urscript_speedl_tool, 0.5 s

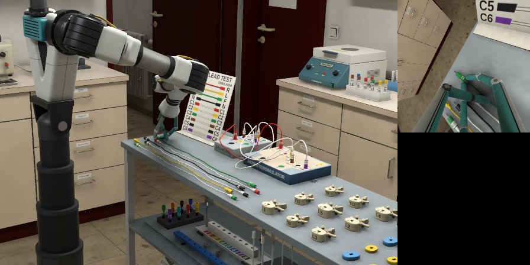R -155 749 2464, -30 85 44, 48 53 -70, 39, tips 0 53 154, 10 6 200, -11 6 199. Base. Camera 763, 0 28 96, 100 -2 0

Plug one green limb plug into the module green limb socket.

speedl(in_tool([0.000, 0.000, 0.000, 0.00, 0.00, 0.00]), a=5)
rq_move(229)
set_thumb([0.000, 0.000, 0.000])
set_index([-0.025, -0.010, -0.010])
set_middle([0.026, -0.022, -0.010])
set_base([0.000, 0.000, 0.000])
